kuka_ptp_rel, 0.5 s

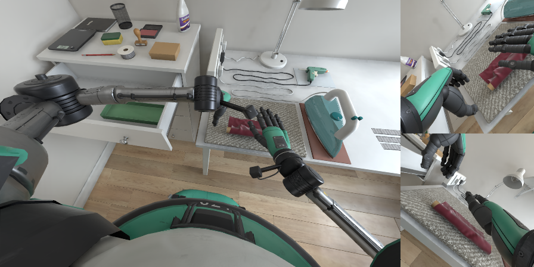R joints -19 49 -21 137 -24 -39 59, 399 -159 69, 46 10 -88, 86 18 47, 33, tips 61 100 72, 26 143 97, 4 153 102, -18 145 97, -40 123 85. L joints 73 35 -84 122 33 -81 71, 434 1 130, 1 2 -100, -96 28 -1, 62, tips 15 -8 124, 21 -85 126, 4 -85 125, -13 -86 121, -28 -88 109. Torso joints 240. Base. Camera 126 12 534, 48 10 -87, 17 -99 -2

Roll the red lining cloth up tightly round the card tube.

R: GRIP(51.3)
R: SET_thumb({thumb_x 25.1, thumb_y -17.6, thumb_z -4.2})
L: GRIP(62.7)
